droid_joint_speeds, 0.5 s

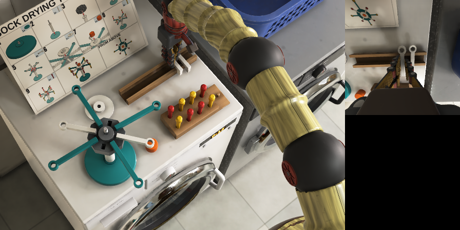R joints 28 62 21 47 1 50 -15, 718 -356 64, 0 1 -100, -23 -97 -1, 11. Torso joints 410. Base. Camera 253 343 1496, 22 -35 -91, -78 -62 5

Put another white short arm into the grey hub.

[-0.13, -0.52, 0.13, 0.41, -0.01, -0.02, -0.51, 1.00, 0.000, 0.000, 0.000, 0.000]
